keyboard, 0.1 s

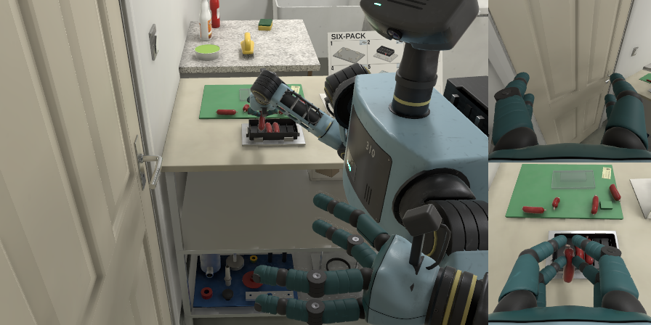R 49 698 1315, -2 69 72, 100 0 3, 6, tips 19 -11 131, 19 11 131, -19 11 131, -19 -12 132. L 53 344 339, -85 7 52, 52 5 85, 112, tips 19 66 131, 19 -66 131, -19 -66 131, -19 66 131. Base. Camera 817, -1 57 82, 100 1 0

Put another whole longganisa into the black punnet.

R> a1 f7 w12 k2 q1
